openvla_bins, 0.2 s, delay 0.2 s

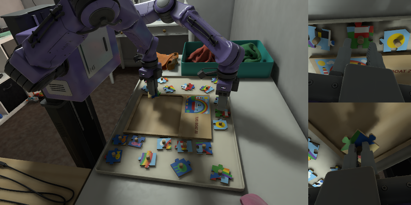R -4 -50 857, 10 81 58, -61 51 -60, 11. L 270 9 770, 9 81 58, -42 56 -71, 30. Base. Camera 534, -10 -81 -58

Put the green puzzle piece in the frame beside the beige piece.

124 130 136 127 134 133 17 128 128 128 128 128 128 81 128 128 128
